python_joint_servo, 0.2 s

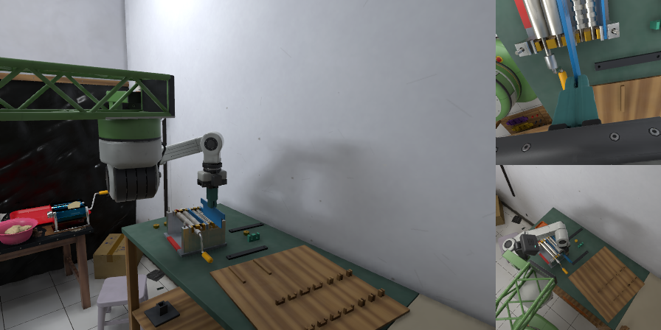R joints -73 81 75 122 -90 -107 57, 664 90 200, 0 -1 -100, 97 -25 0, 3. Torso joints 353. Base. Camera -2 -701 569, 72 67 -21, 69 -73 4
arm.servo_j([-1.276, 1.415, 1.308, 2.127, -1.577, -1.868, 0.990])
arm.gripper.move(0.003)
torso.move(0.353)
base.move(0.000, 0.000, 0.000)

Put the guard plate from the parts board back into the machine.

arm.servo_j([-1.424, 1.412, 1.286, 2.108, -1.579, -1.892, 1.157])
arm.gripper.move(0.000)
